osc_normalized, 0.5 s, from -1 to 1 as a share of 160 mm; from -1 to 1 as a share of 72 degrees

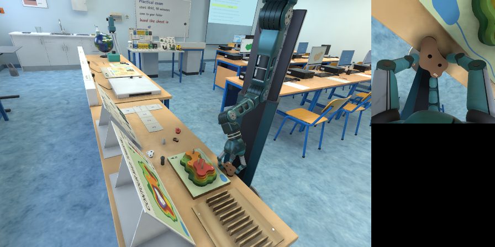R 315 13 815, 0 0 -100, -31 -95 0, 67, tips 0 -43 152, 35 20 152, -36 21 152. Base. Camera 1022 148 1407, -76 -43 -49, -53 85 7

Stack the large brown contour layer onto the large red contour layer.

[-0.003, 0.000, -0.001, 0.000, 0.000, 0.000, 0.36, 0.000, 0.039, -0.008, -0.033, -0.023, -0.009, 0.042, -0.029, -0.008, 0.000, 0.000, 0.000]
